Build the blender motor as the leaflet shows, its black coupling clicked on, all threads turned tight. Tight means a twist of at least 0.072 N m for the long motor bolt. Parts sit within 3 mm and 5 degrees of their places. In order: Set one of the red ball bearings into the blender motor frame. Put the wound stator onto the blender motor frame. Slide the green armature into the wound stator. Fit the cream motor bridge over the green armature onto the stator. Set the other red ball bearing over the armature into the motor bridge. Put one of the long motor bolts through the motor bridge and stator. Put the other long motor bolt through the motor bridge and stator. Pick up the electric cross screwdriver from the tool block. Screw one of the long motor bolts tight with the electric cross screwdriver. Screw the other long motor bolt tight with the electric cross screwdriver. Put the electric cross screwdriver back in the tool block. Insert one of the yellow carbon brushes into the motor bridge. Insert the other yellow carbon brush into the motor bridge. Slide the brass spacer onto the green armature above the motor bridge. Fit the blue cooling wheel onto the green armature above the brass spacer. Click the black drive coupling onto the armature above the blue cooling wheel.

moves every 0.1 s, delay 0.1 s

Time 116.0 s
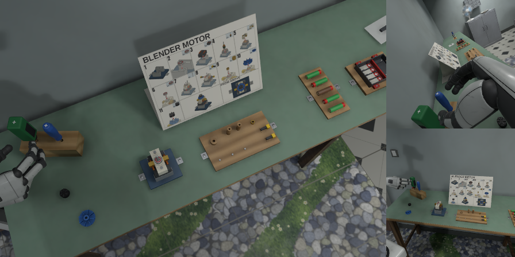C567 R378728330500544590600496502054t521529677i534604678m509605678r486557593l470556584e425658223

R489512515502500503500
R498508513
R502503508
hold
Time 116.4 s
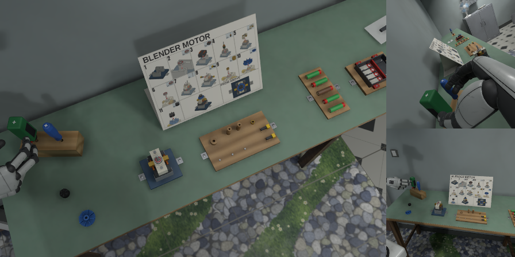C567 R371734336500543590600499500056t521528677i534605678m509605678r486557594l470555585e420670227

hold
hold
hold
hold
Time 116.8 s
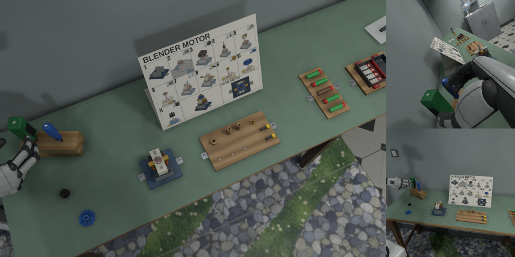C567 R372734337499543590600500501056t521528677i534605678m509605678r486557594l470555585e420669227

hold
R502498499
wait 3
R501503508
R501507517
